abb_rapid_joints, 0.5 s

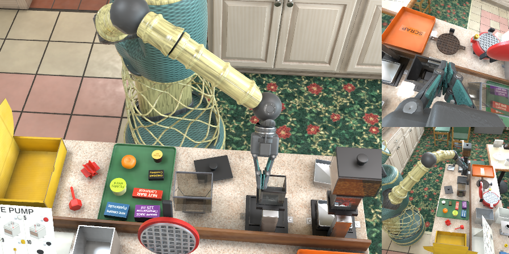R joints 136 1 40 87 99 57 -82, 901 38 245, 61 -28 -74, -42 -91 0, 3. Torso joints 513. Camera 1559 -380 1555, -57 17 -80, 33 94 -3
MoveAbsJ [136.3,0.9,40.4,86.8,99.3,57.5,-81.6], vmax, fine, tool0;
g_MoveTo 3.5;
Set_torso [513.3];

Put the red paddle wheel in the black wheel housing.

MoveAbsJ [137.4,1.2,41.1,87.2,99.9,58.2,-82.0], vmax, fine, tool0;
g_MoveTo 22.0;
